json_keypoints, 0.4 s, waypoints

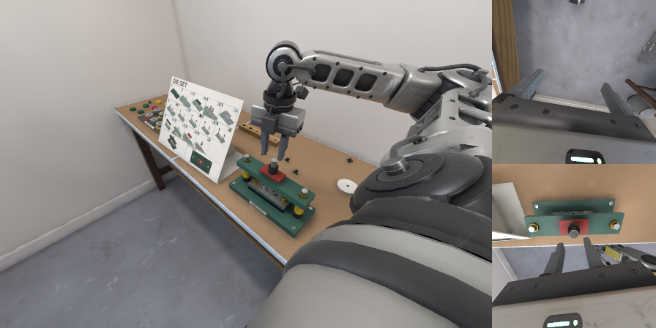R 316 -384 986, 0 0 -100, -98 -19 0, 36. L 449 187 1143, 0 0 -100, 0 100 0, 110. Base. Head -46 40. Camera 99 -61 1269, 53 -55 -64, -72 -70 0
{"right": {"points": [316.0, -384.8, 1106.2, 344.2, -379.2, 986.3, 288.6, -389.6, 986.1]}, "left": {"points": [449.4, 187.1, 1263.3, 449.3, 252.0, 1143.2, 449.6, 122.0, 1143.3]}, "base": [0.0, 0.0, 0.000], "head": [-0.800, 0.700]}

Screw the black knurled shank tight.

{"right": {"points": [316.7, -367.8, 1134.7, 344.5, -362.2, 1014.7, 289.0, -372.6, 1014.7]}, "left": {"points": [449.6, 187.1, 1263.2, 449.5, 252.0, 1143.1, 449.7, 122.0, 1143.2]}, "head": [-0.799, 0.700]}
